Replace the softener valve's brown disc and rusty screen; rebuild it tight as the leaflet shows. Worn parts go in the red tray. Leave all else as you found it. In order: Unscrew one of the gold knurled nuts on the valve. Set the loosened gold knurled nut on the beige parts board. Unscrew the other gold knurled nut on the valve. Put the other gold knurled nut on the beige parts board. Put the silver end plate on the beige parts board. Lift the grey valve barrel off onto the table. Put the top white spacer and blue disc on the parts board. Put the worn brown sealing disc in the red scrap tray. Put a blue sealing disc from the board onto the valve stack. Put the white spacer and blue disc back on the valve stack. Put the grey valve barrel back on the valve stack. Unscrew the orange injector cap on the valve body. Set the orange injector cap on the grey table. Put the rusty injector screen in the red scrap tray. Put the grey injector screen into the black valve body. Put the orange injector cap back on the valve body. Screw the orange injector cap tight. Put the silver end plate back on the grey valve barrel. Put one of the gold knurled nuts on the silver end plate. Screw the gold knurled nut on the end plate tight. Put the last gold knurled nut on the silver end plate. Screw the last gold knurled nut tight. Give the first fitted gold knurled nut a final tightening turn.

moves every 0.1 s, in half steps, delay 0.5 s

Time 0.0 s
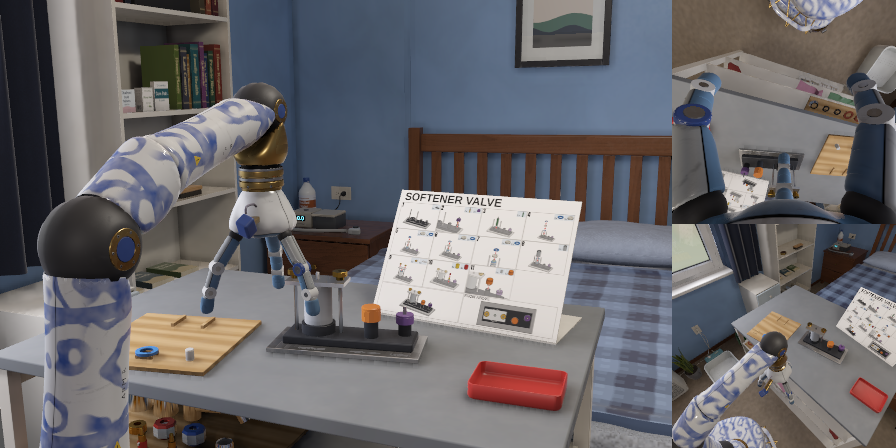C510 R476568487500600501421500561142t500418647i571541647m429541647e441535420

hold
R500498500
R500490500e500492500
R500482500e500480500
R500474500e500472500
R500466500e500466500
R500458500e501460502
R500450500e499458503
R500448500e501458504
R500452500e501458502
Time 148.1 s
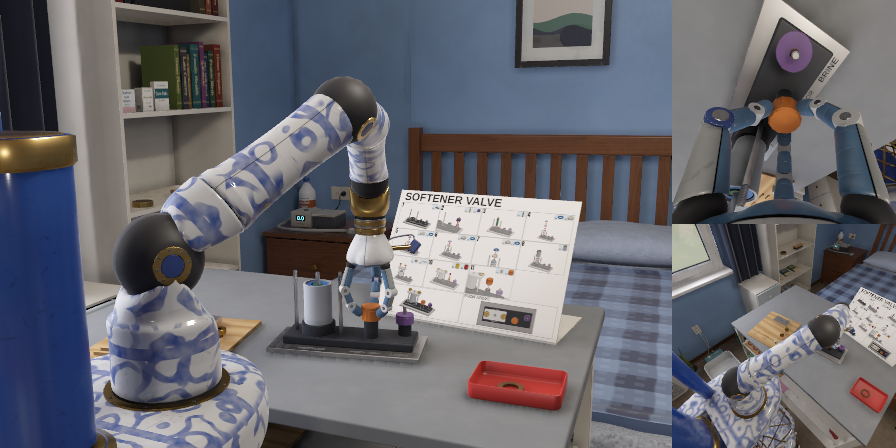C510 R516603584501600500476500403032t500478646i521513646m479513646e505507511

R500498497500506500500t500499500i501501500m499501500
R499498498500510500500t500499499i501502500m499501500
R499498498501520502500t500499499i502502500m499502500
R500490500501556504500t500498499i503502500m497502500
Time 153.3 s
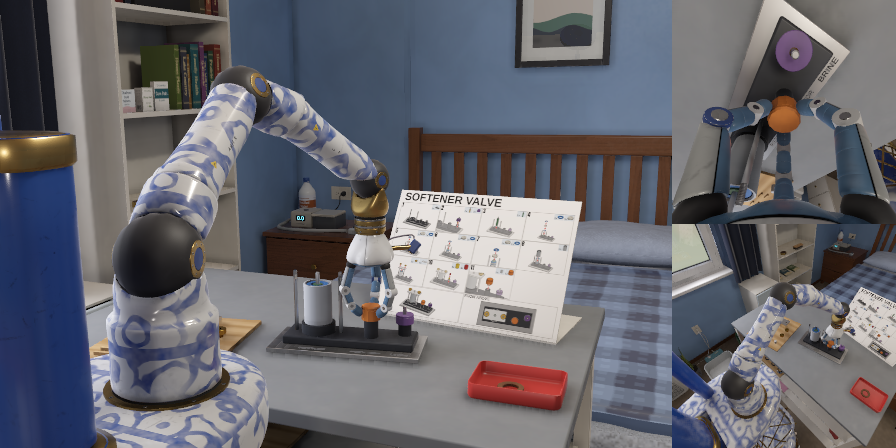C510 R516603584499600501492501400032t500476646i521512646m479512646e466501534

R499498498504384499500
R499498498504384499500
R499498498506384498500
R499498498506384498500
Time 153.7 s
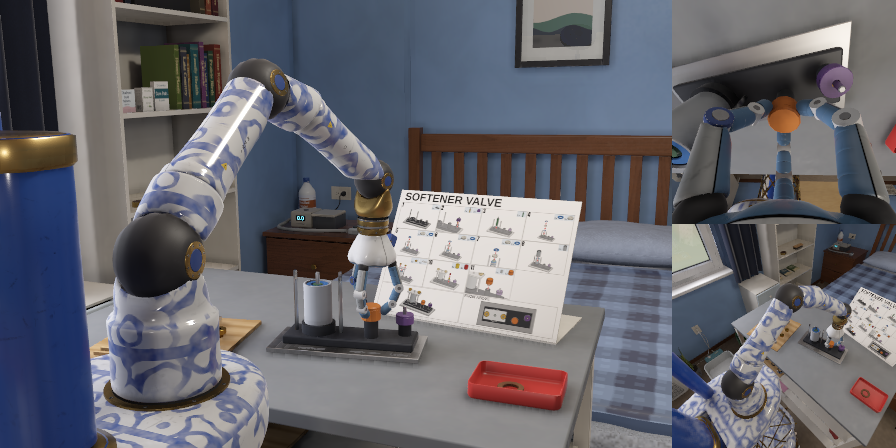C510 R516603584497600503570504429031t500477646i521512646m480512646e473499530

R499498498504386499500
R500498500504386499500
R499498498504384499500
R499498498506384498500
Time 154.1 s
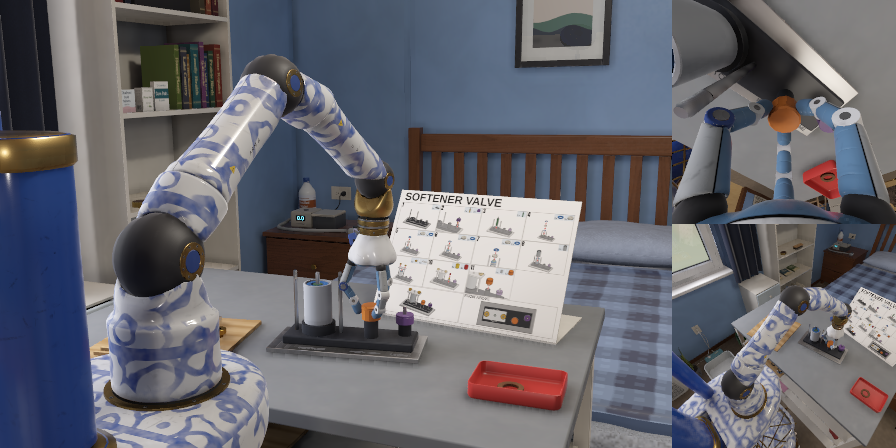C510 R516603584497600503600503508031t500477646i521512646m480512646e478498526

R500498500506384498500i479486488
R500498500506384498500
R500498500504384499500
R500498500504384499500
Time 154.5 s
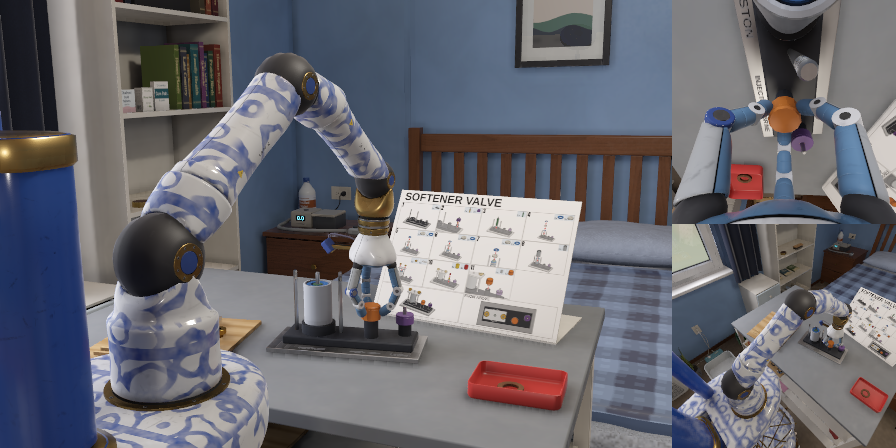C510 R516603584496600502559500581031t500477646i521513646m480512646e484498522

R500498500506384498500
R500498500506384498500
R500498500506384498500
R500498500506386498500
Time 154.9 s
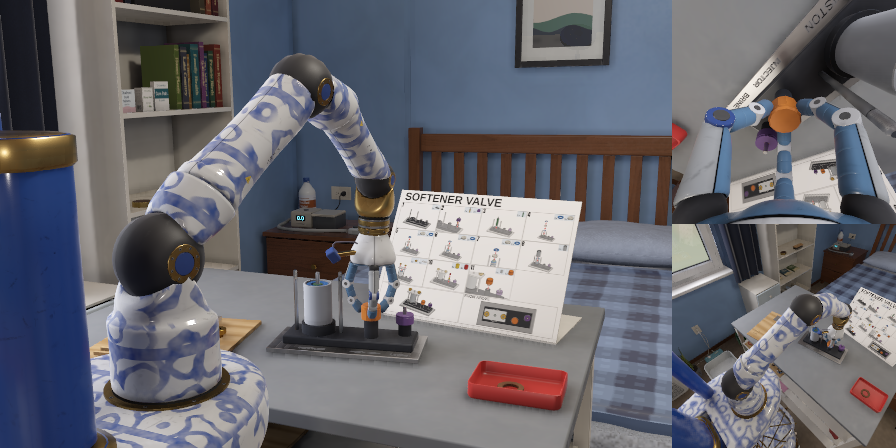C510 R516603584496600502477497597031t500477646i521512646m480512646e490499519

R500498500506386498500
R500498500504384499500
R500498500504384499500e531520481
R500498500505384496500
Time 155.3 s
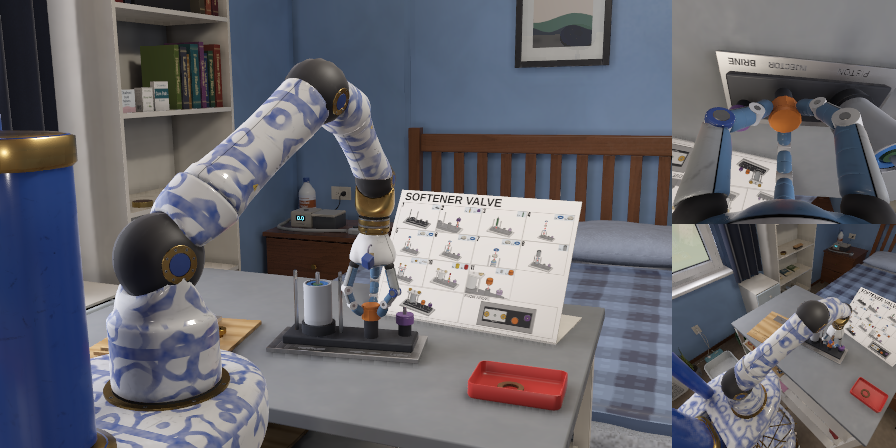C510 R517603584496600502411496546031t500477646i521512646m480512646e496501515

R498498501504384495500
R498498501501386494500
R498498501498392494500
R498498501499432496500
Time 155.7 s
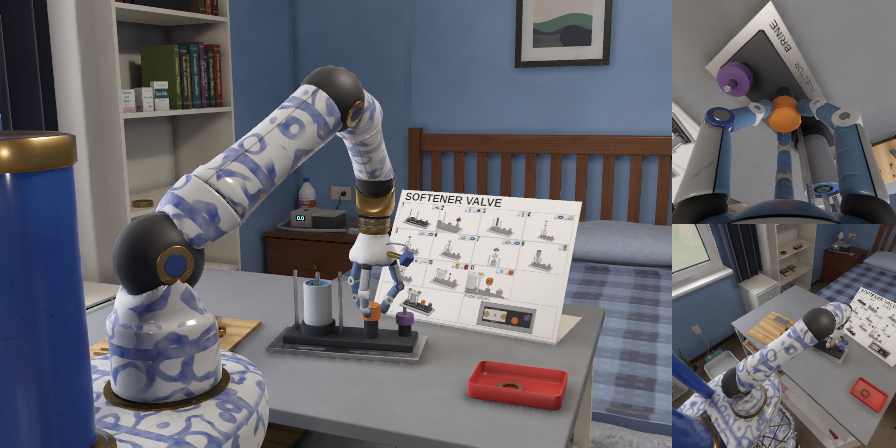C510 R517603584496600502404497473031t500477646i521513646m479512647e500503513

hold
hold
R500498500500500500500
hold
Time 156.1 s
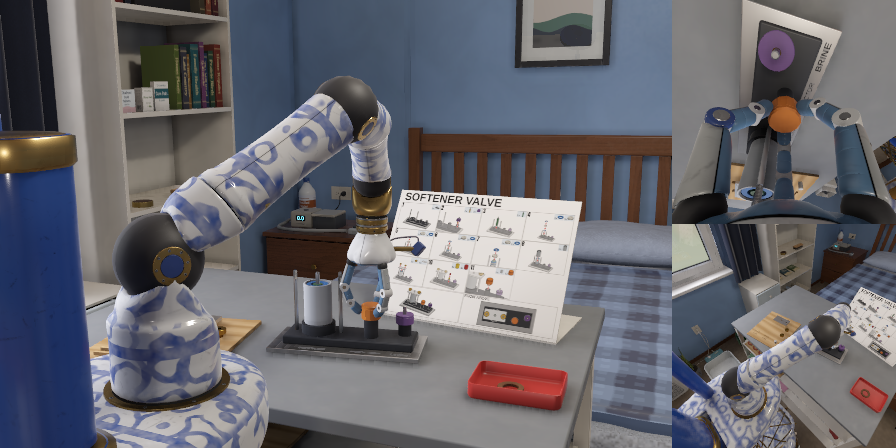C510 R516603584500600500466500406031t500477646i520513646m479512647e505508510

Rt500512495i485489492m516491492
R499498498500502500500t500504499i495496498m506497498
R499498498500504500500t500499500i501500500m499500500
R500498497500504500500t500499500i501501500m499501500
R500498497500506500500t500499500i501501500m498501500
R499500498500508500500t500498500i501501500m498501500
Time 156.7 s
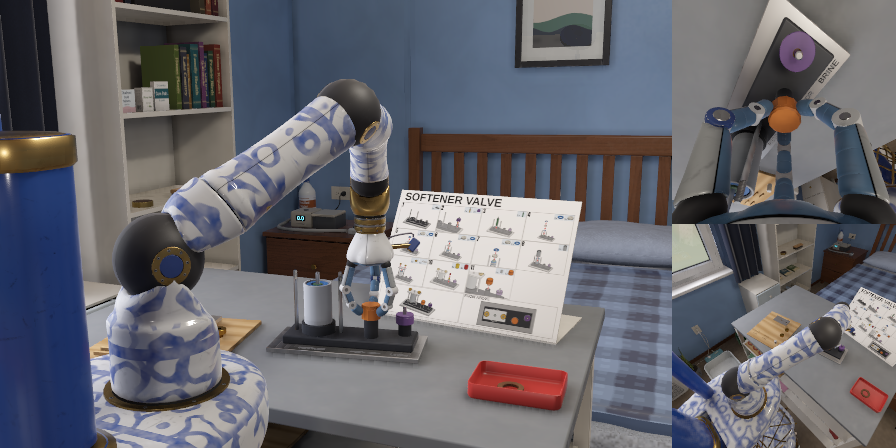C510 R516603584500600500476500403031t500477646i520513646m479512647e506508510

R500498500501518502500t500495500i504502500m496502500
R500490500501556504500t500495499i503502500
R502480499500594507500
R506476495499612506500t500499500
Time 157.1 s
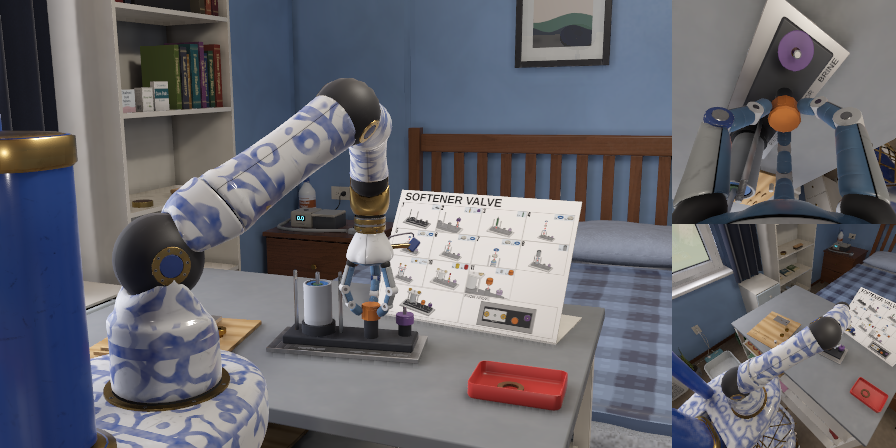C510 R516602584500600500474500403036t500475647i523513647m478513647e505507510

R511478494499614506500i501500500e486480498
R508486497496616505500
R506496498495616504500
R501498502494614502500
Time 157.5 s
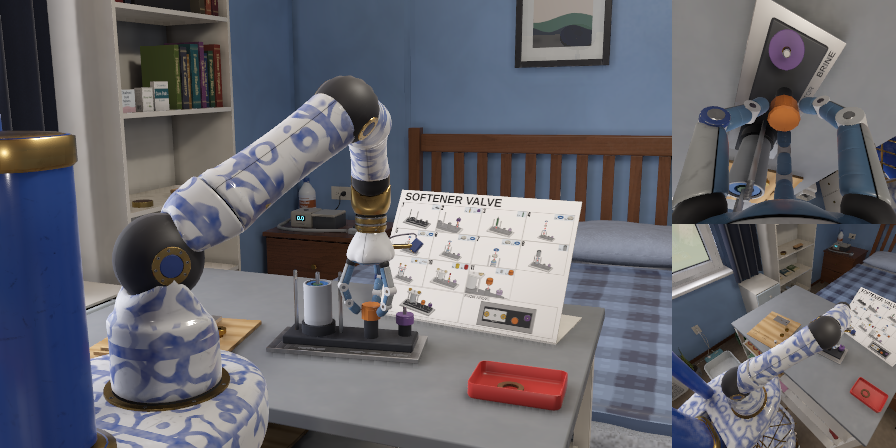C510 R516601584498600501446500416044t500470647i525515647m475515647e504505510

R500500500494614502500
R500498500495616504500
R499500498495616504500
R500500500494614502500
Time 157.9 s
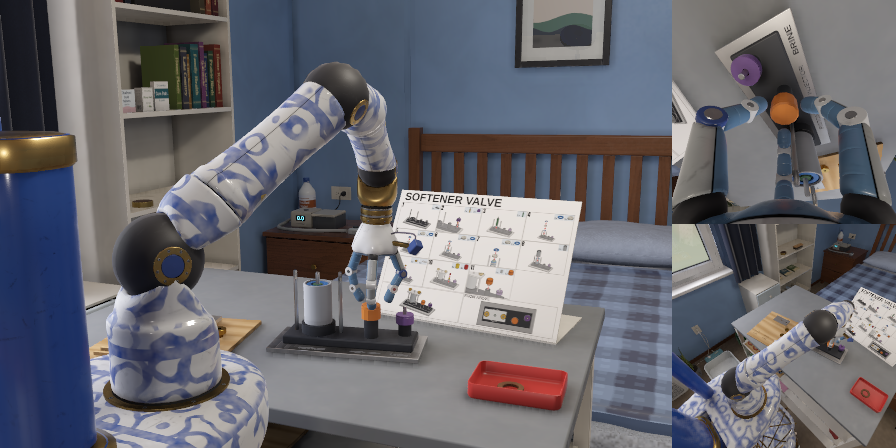C510 R518597583496600503401496485045t500470647i526515647m474515647e499501511

R500498500494614502500
R500498500496616501500
R500500500496616501500
R498500501495614504500
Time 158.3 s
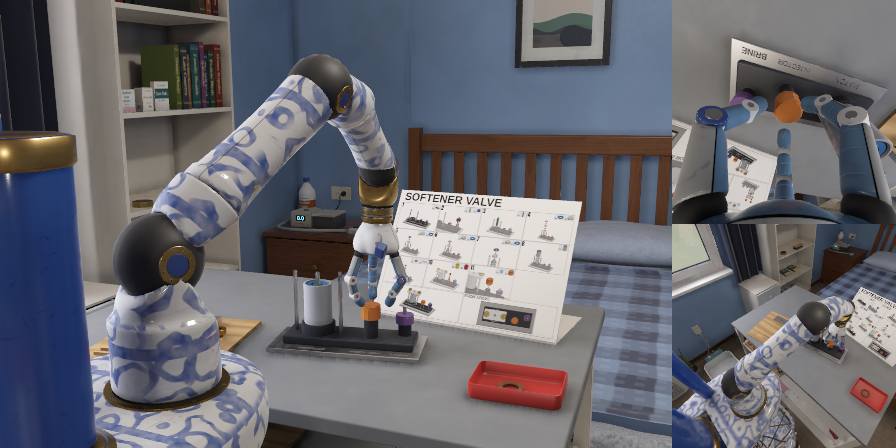C510 R518597583496600503425495565045t500470647i526515647m474515647e494498514

R500500500495614504500
R500500500496614501500
R500500500496614501500
R499500498495616504500
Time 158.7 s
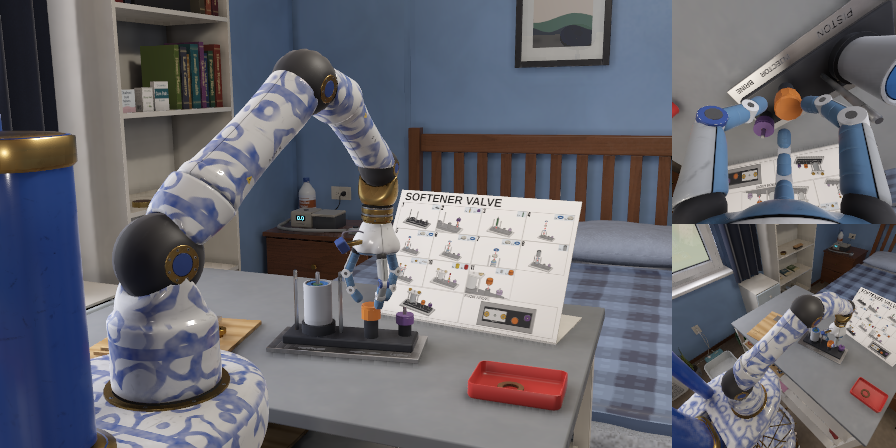C510 R518597583497600503501497600045t500470647i526515647m474515647e488496518

R500500500495616504500
R500500500496614501500
R500500500496614501500e480500513
R499498498495616504500
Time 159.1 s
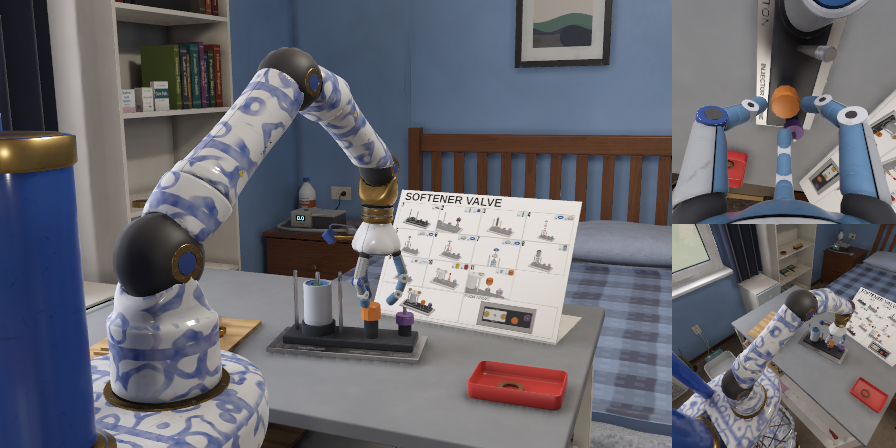C510 R518597583496600503576501565045t500470647i526515647m474515647e482496522

R500498500495616504500
R500500500496614501500
R498502501494614499500
R492508503493614498500
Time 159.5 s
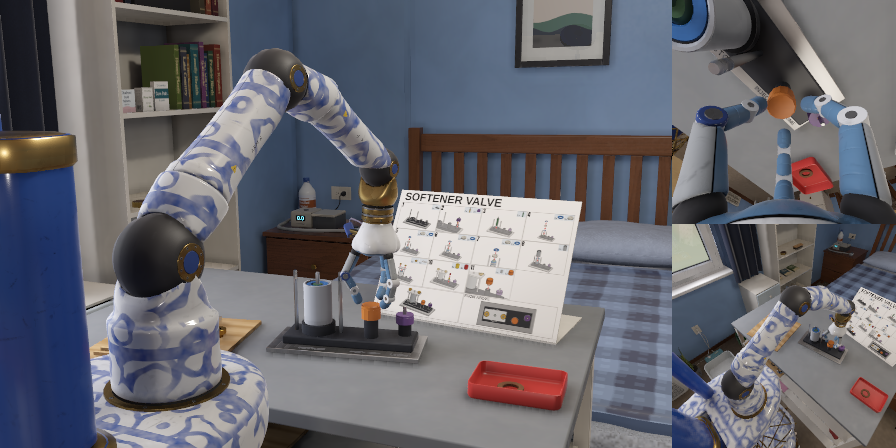C510 R518597583496600503599504485045t500470647i526515647m474515647e477496525

R486518505495614496500
R490524503496614495500
R497520502496608495500
R500514500498568497500
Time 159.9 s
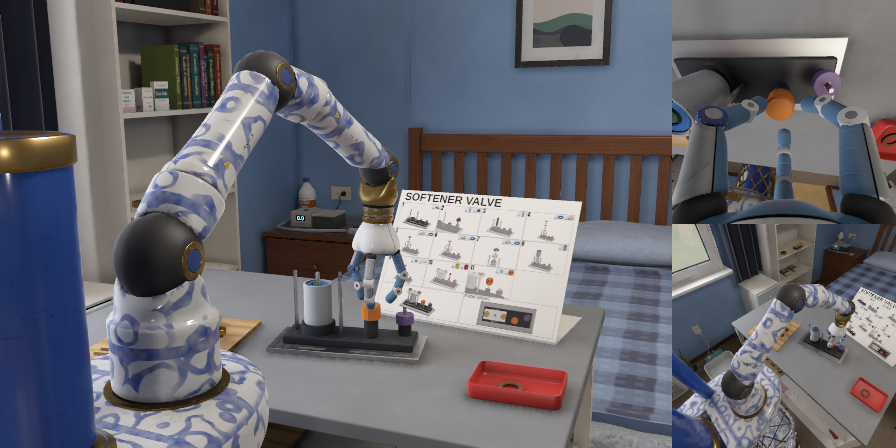C510 R518597583496600503553504415045t500470647i526515647m474515647e472497529

R500504500499524498500
hold
hold
Rt500503500i497498500m503498500
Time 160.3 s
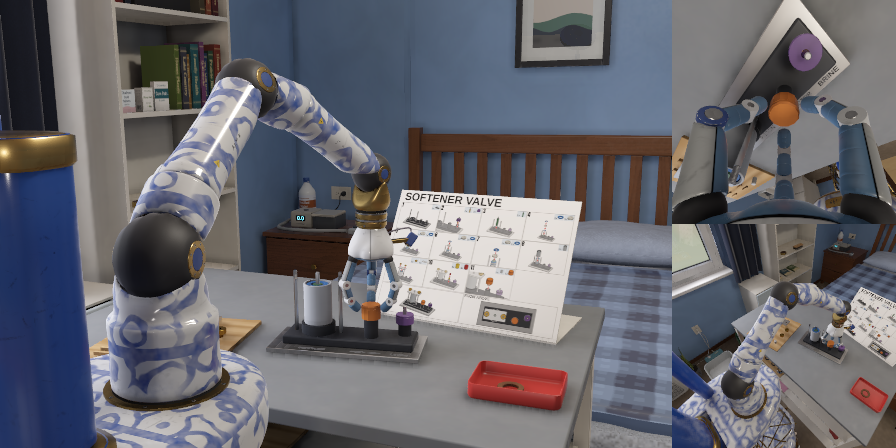C510 R516601584499600501471501404045t500470647i526515647m474515647e464501535

R500500500500498500500t500505500i495497500m505497500
R501500502500496500500t500505500
Rt500505500i495497500m505497500
R500500500500496500500t500505500i498499500m505497500
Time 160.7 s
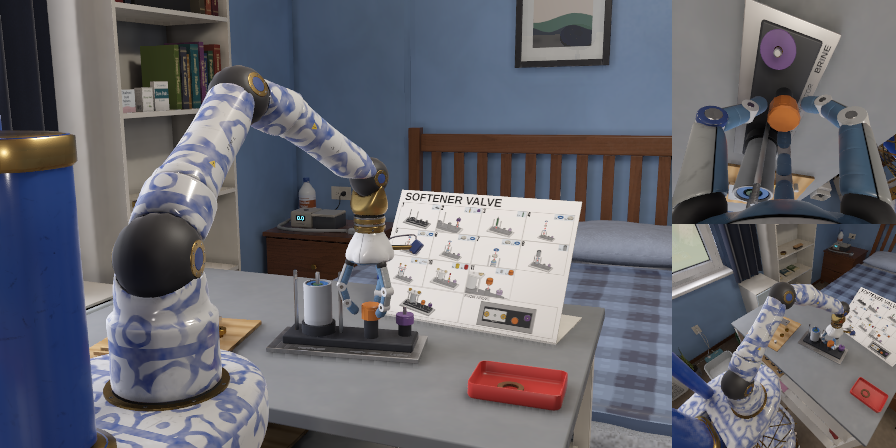C510 R516602584500600500452500412045t500470647i526515647m474515647e463502535

Rt500501499i498499499m502498499
R500500500500494500500t500507497i490494495m510494495
R500500500501484502500t500514494i482489491m518490490
R500500500502446503500t500515493i481488490m520489489
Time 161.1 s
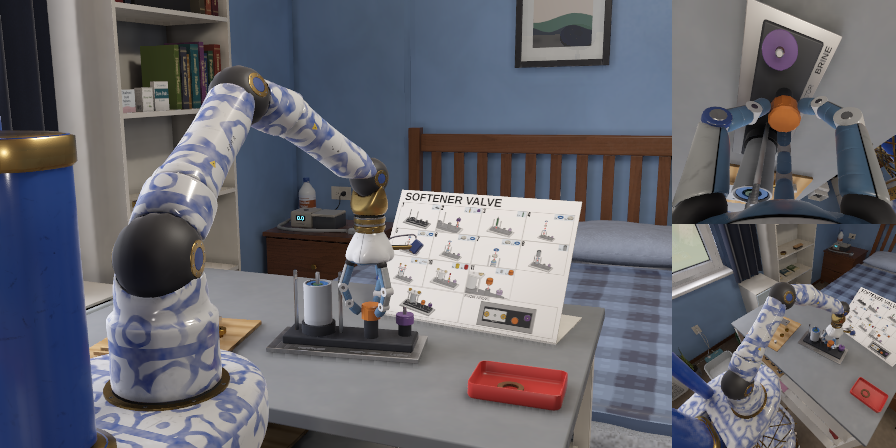C510 R516602585500600500454500411036t500474647i523513647m478513647e464502535

R500498500502408503500
R500498500505388504500t500515493i481488490m521489489
R500498500506384505500t500516493i479487489m522489488
R499498498507384502500
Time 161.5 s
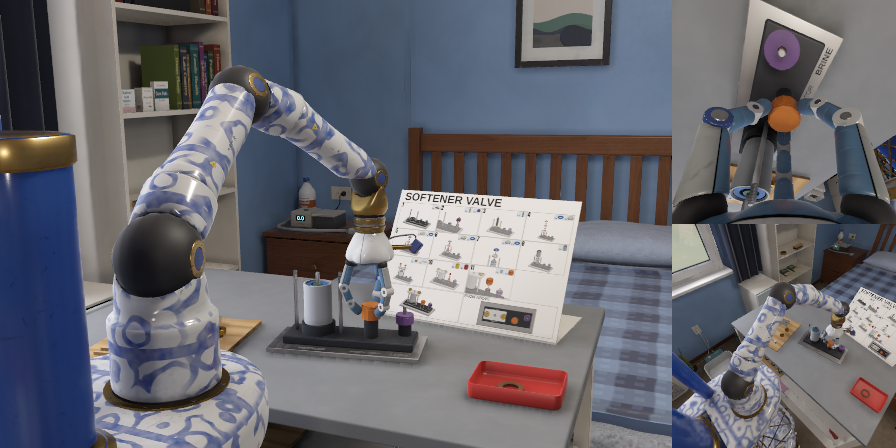C510 R516602584500600500460500408032t500476646i521513646m479512647e464501535

R499498498506384501500
R497496500504384499500i480486489
R497498500504384499500
R499498498506384498500
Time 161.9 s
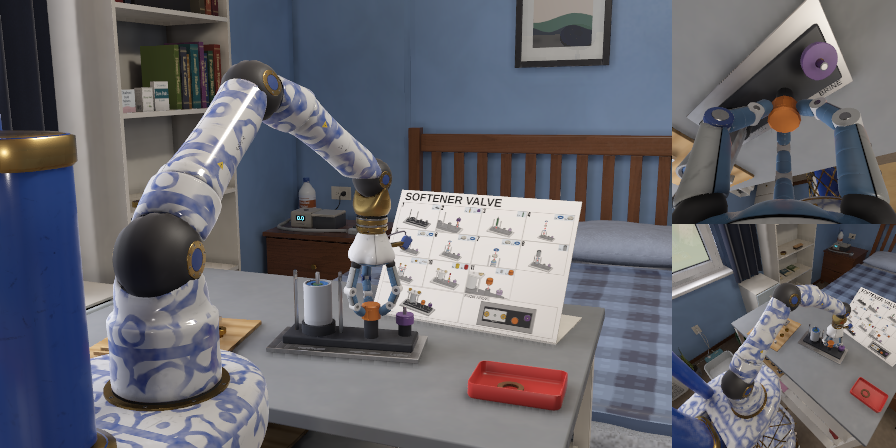C510 R516602584497600502534503406031t500477646i520513646m479511646e471499531

R499498498506384498500
R499498498504384499500
R499498498504384499500
R499498498504384499500
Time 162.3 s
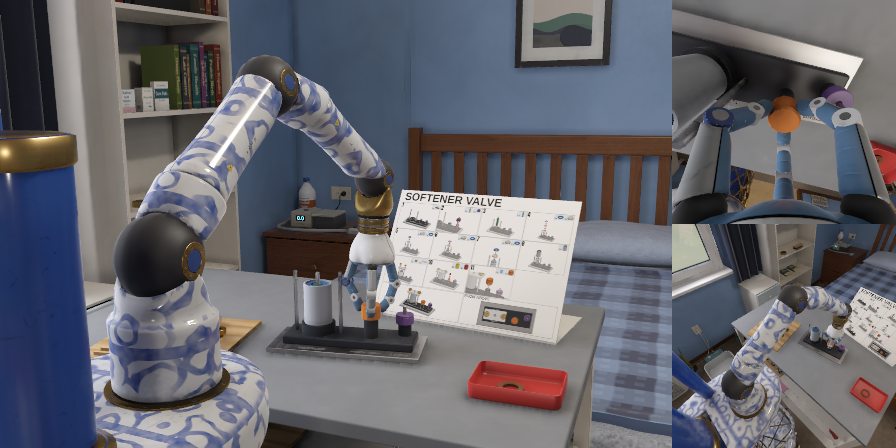C510 R516602584496600502594504465031t500477646i520512646m480511646e477498527

R499498498504384499500
R499498498504386499500
R499498498506386498500e533504477
R499498498506384498500
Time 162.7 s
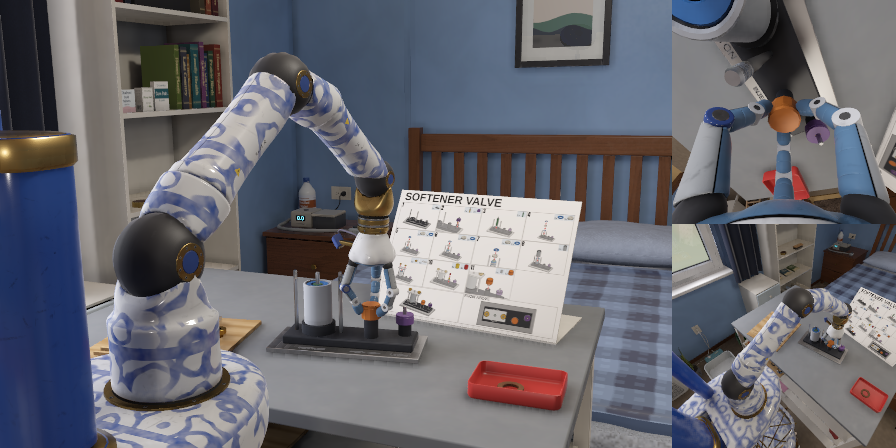C510 R516602584497600502592502539031t500477646i521512646m480511646e481497524

R499498498504384499500
R499498498504386499500
R499498498504386499500
R500498500506384498500i480485488m523490488
